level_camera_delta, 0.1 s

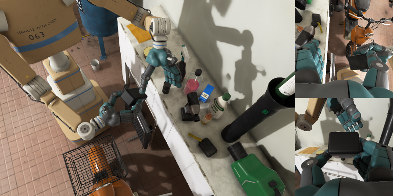R -23 994 489, 77 -2 63, 63 3 -77, 68, tips 0 -48 180, 43 45 183, 14 45 183, -14 46 183, -43 45 183. L 105 904 529, 4 81 -59, -85 -28 -44, 156, tips 0 93 180, 43 -90 183, 14 -90 183, -14 -90 183, -43 -90 183. Camera 1243, 5 89 45, 100 -6 0

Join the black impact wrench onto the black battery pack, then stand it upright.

R499498502501500499485t500522495i500488498m500488498r500488498l500489498 L507501501502501497500t500500500i500500500m500500500r500499500l500500500
